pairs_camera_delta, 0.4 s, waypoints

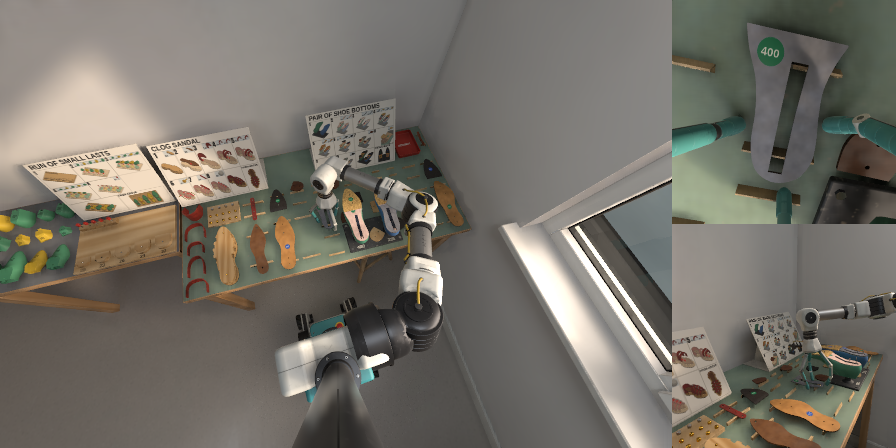R -32 -12 1168, 5 53 84, 100 3 -8, 83, tips 0 -48 200, 41 24 199, -42 24 199. Base. Camera 1880, 0 -40 -91

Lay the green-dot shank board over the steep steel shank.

position x=+0 y=+0 z=+0 rotation rx=+0.1 ry=-0.1 rz=+0.0 grip=-28 thumb thumb_x=+0 thumb_y=+8 thumb_z=+0 index index_x=-7 index_y=-4 index_z=+0 middle middle_x=+7 middle_y=-4 middle_z=+0 | base forward=+0 left=+0 turn_left=+0.0
